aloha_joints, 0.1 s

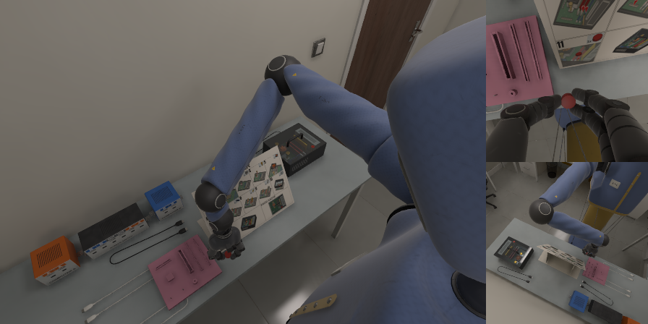R joints 89 17 -120 122 -64 -17 -60, 502 -9 98, 0 0 -100, -32 -95 0, 14, tips 0 -20 176, 15 17 178, -15 16 178. Torso joints 850. Base. Camera 135 196 1065, 52 -42 -74, -65 -76 -3
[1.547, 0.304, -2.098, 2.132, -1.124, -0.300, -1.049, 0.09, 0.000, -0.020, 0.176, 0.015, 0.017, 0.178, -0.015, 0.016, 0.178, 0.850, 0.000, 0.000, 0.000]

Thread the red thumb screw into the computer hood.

[1.572, 0.397, -2.135, 2.205, -1.103, -0.326, -1.095, 0.00, 0.000, -0.009, 0.172, 0.015, 0.009, 0.174, -0.015, 0.008, 0.175, 0.849, 0.000, 0.000, 0.000]
